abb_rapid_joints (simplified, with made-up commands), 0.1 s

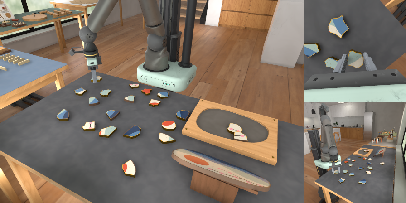R joints 8 17 -22 126 10 39 9, 388 -186 833, 0 0 -100, -73 -68 0, 45. Torso joints 412. Base. Camera 1115 514 1339, -74 -37 -56, -46 89 1
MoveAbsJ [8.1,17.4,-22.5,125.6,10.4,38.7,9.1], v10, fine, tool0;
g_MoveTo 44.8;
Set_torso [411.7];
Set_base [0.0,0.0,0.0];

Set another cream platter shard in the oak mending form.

MoveAbsJ [2.8,12.1,-19.9,128.1,6.2,40.6,8.7], v400, fine, tool0;
g_MoveTo 34.8;
